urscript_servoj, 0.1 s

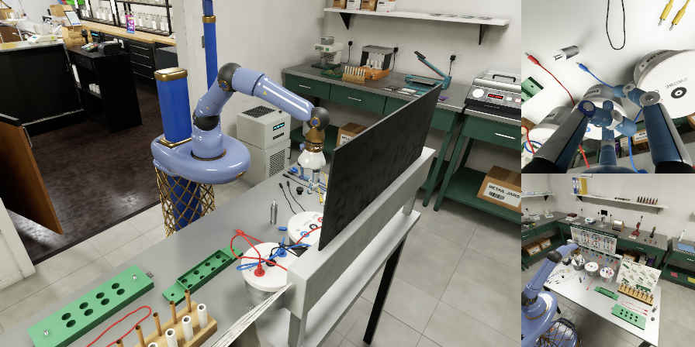R joints 21 43 36 76 -28 70 -9, 605 -9 171, 0 -5 -100, 90 44 -3, 26, tips 0 28 102, 15 8 147, -15 8 146. Torso joints 581. Base. Camera 1103 -832 794, -56 65 -51, 75 66 2
servoj([0.3696, 0.7465, 0.6283, 1.3323, -0.4962, 1.2222, -0.1499])
rq_move(209)
set_thumb([0.000, 0.028, 0.102])
set_index([0.015, 0.008, 0.147])
set_middle([-0.015, 0.008, 0.146])
set_torso([0.581])
set_base([0.000, 0.000, 0.0000])

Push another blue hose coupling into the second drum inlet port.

servoj([0.2686, 0.7013, 0.5143, 1.4814, -0.5979, 1.0771, 0.1336])
set_base([0.000, 0.000, -0.0004])
